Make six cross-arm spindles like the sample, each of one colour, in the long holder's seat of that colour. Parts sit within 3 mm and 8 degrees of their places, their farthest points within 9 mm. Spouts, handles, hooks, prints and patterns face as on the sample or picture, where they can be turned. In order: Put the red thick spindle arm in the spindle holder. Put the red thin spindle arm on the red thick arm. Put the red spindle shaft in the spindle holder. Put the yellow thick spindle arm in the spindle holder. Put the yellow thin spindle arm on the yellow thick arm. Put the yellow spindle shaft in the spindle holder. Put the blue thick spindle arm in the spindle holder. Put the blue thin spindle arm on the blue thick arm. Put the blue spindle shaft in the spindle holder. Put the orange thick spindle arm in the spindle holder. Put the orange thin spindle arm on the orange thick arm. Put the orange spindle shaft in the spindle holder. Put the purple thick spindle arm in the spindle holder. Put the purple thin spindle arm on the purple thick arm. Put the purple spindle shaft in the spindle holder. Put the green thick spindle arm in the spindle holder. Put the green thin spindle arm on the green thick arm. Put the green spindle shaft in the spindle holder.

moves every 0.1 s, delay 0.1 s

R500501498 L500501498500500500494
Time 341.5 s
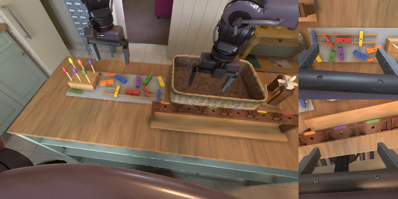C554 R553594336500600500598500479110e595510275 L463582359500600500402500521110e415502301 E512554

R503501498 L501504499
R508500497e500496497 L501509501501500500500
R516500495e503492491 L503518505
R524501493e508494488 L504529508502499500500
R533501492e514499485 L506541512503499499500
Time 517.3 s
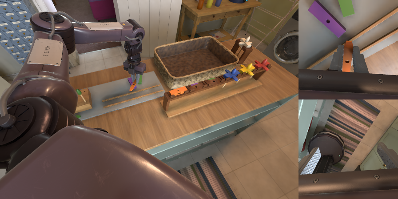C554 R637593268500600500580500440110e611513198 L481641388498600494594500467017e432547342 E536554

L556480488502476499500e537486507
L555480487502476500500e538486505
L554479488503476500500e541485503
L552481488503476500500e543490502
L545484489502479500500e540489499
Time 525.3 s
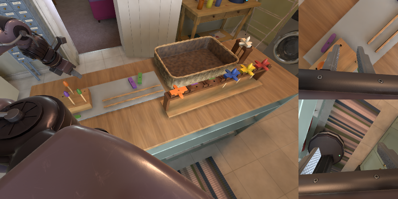C554 R638593268500600500580500440110e612513199 L405615373517593532588501452033e381547278 E536554

L461500491
L472504493
L485509496
L494511497
L499507498
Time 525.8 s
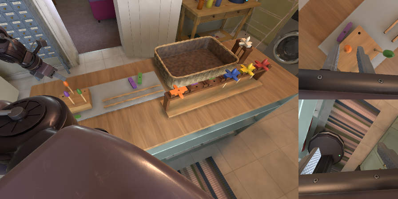C554 R638593268500600500580500440110e612513199 L389617371517593533587501452033e381545273 E536554

hold
hold
L501506499
L502512499500499501500
L501516499
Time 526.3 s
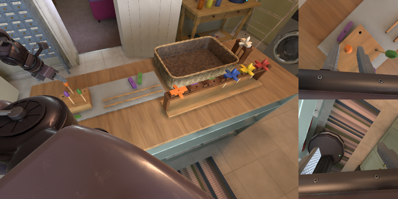C554 R638593268500600500580500440110e612513199 L389620371517593533588501452033e381545273 E536554

L501518499
L500517499e500506507
L500514499e500507506
hold
L500502498
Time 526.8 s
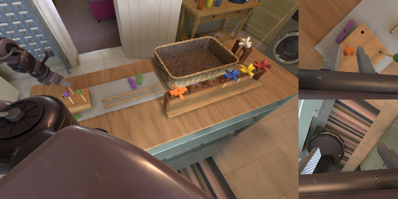C554 R638593268500600500580500440110e612513199 L389629371516593533588501452033e381547274 E536554

hold
L500500498500500500467
hold
hold
hold
hold
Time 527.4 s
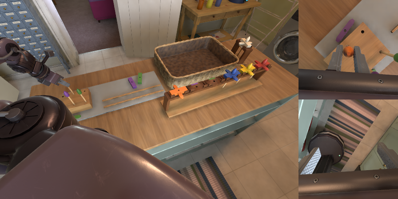C554 R638593268500600500580500440110e612513199 L389629371516593533588501452018e381547274 E536554

hold
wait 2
L501494498
L501486498
L500473497
L501464497
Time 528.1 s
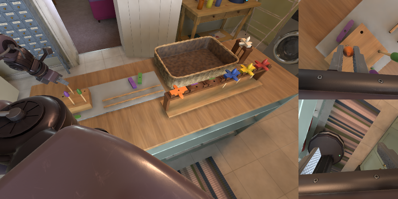C554 R638593268500600500580500440110e612513199 L389624371516593533588502452017e381547274 E536554

L506463498e500494502
L512468501501501500500e501491505
L525477505502503499500e501489507
L539487507502504498500
L552491510503504498500
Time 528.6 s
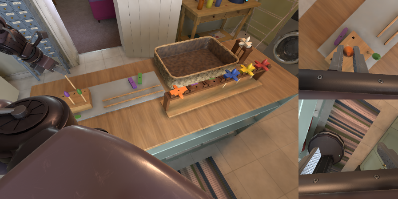C554 R638593268500600500580500440110e612513199 L398608372518592534587502450017e382542273 E536554

L559491513504505498500
L562491513504506497500
L563490513504506497500e504509531
L562491513504505497500
L562491513504505497500
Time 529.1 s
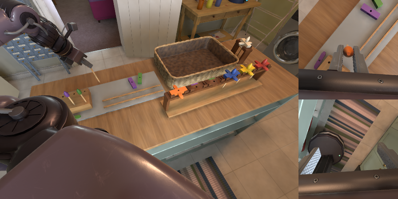C554 R638593268500600500580500440110e612513199 L430603380525589538581502442017e382544283 E536554

L563491512503506497500
L563490512503506497500
L562490511503505497500
L563491508503503497500
L562491503
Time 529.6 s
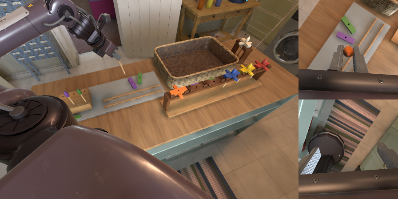C554 R637593268500600500580500440110e612513198 L464597387534585540576501434017e388546303 E536554

L562490498501498499500
L561491491500494500500
Re500499507 L558492486499491501500e546501547
L548493483498490502500e546496539
Re500499506 L539494482497490502500e542485530
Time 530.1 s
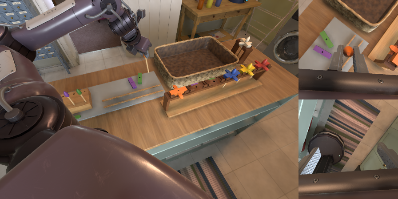C554 R637593268500600500580500440110e612513198 L497593384530585543581501442017e406549327 E536554

L534497480496490501500e539471522
L534495477496488502500e544458518
L537494472495484503500e554449514
L540494469494482503500e563446507
L543494467493481502500e567451499
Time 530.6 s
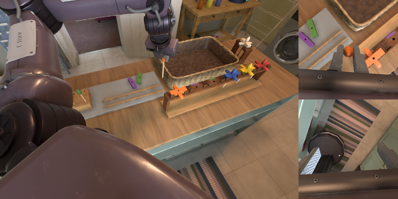C554 R637593268500600500580500440110e612513198 L517590372516590541593500463017e430531339 E536554

L541495467493482501500e564459492
L533496472495485501500e552468488
L522499480496490500500e537478488
L512505488498495500500e522489493
L505507494499498500500e512497497
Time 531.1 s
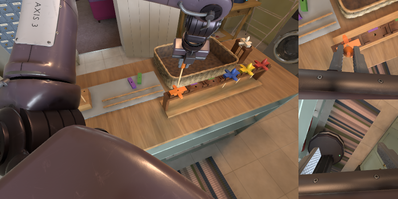C554 R637593268500600500580500440110e611513198 L534588359503594535599500489017e458510335 E536554

hold
L501502498
hold
hold
hold
L500504498500500499500
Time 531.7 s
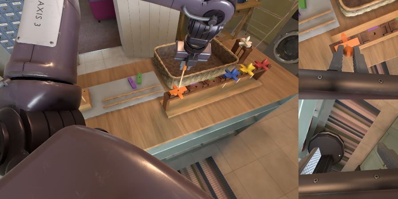C554 R637593268500600500580500440110e611513198 L535590358503594534600500490017e461509334 E536554

L499508498499500499500e501498499
L499511498e504496498
L500513498e505500500
L500517498e506506503
L500520498e506508504
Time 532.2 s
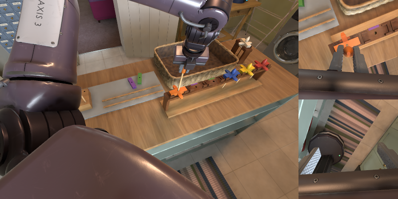C554 R637593268500600500580500440110e611513198 L535594358504594533600499490017e461509333 E536554

L500527498
L500534498
L500541498
L500544498
L500539498
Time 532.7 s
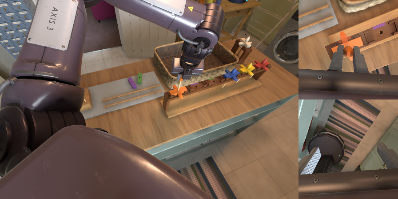C554 R637593268500600500580500440110e611513199 L535608358504594534600500490017e464514337 E536554

L500532498
L500525498
L500519498
L500515499
L500513499
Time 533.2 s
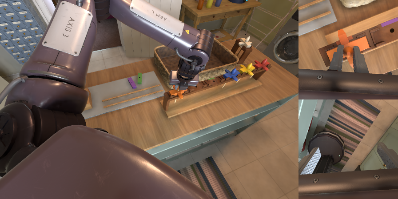C554 R637593268500600500580500440110e611513198 L535622358504594534600499490017e467521339 E536554

hold
L500507498
hold
hold
L500509498e500510504
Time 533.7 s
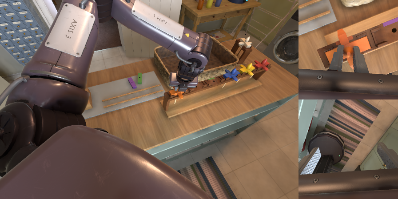C554 R637593269500600500580500440110e612513199 L535624359504594534600499490017e468523340 E536554

L500511498e500513505
hold
L500512499
hold
hold
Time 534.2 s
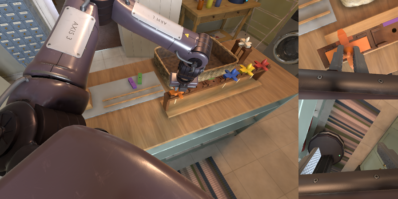C554 R637593269500600500580500440110e612513199 L535624359504594534600499490017e468525341 E536554

L500508498
L500505498
L500501498
L500498498
L500497498
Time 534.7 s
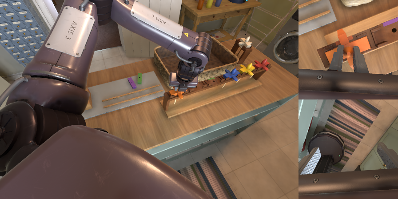C554 R637593269500600500580500440110e611513199 L535623358504594533600499490017e467524340 E536554

L499498498
hold
hold
L500502499
L500504498500500500514
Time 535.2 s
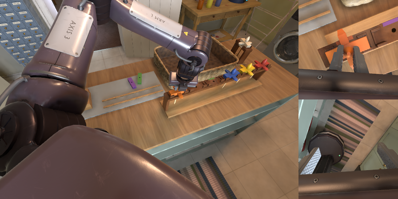C554 R637593268500600500580500440110e611513198 L535623358504594533600499490017e466524340 E536554

L500503498
hold
hold
hold
hold
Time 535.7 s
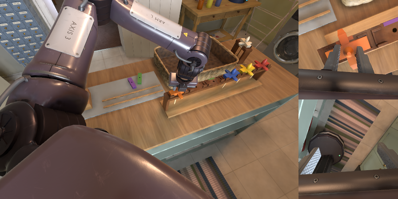C554 R637593268500600500580500440110e611513198 L535624358504594533599499490031e466525340 E536554

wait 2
L500495498
L500488498
L500478499
L499471500
L493474503500498500500
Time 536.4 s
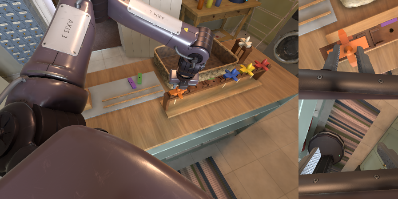C554 R637593268500600500580500440110e611513198 L534618358504594533599499490031e465522340 E536554

L485482507499496500509
L474492514498493500500
L465501521497491501500e475502501
L458511526497490501500e474507502
L456520527497489500500e473513503
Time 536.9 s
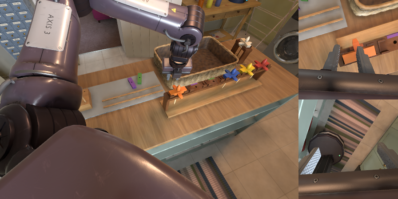C554 R637593268500600500580500440110e611513198 L524610365501595530600499500031e454520339 E536554

L456528526497489500500
L459534525497489500500
L461536524498489500500e481527505
L461536524498490499500e479532504
L460535524497490499500e482530502
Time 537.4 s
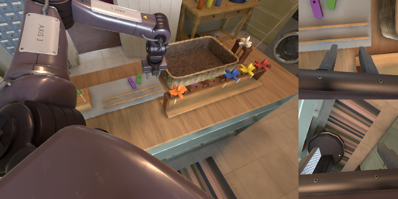C554 R637593268500600500580500440110e611513198 L501626380495597524598500521040e439530341 E536554

L459535524497490500500e487528501
L461535523498490499500e492525501
L463534522498490499500e493525500
L468529519498491499500
L473523515499493500500
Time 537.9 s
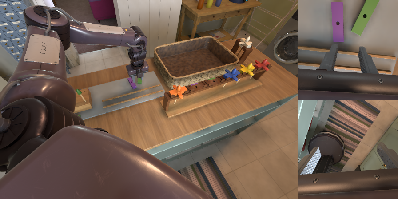C554 R637593268500600500580500440110e612513198 L479645394493598517592500539040e430545341 E536554

L482515510500496500500
L490509505500498499500
L496504502500499499500
L498501499500499500500
hold
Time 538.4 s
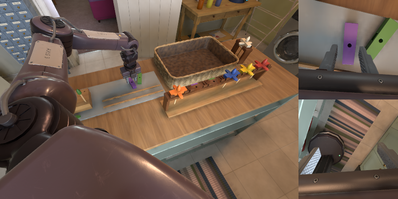C554 R637593268500600500580500440110e612513198 L470653400493599515589500546040e430549341 E536554

hold
hold
hold
L501503499
L502507500
L502511501
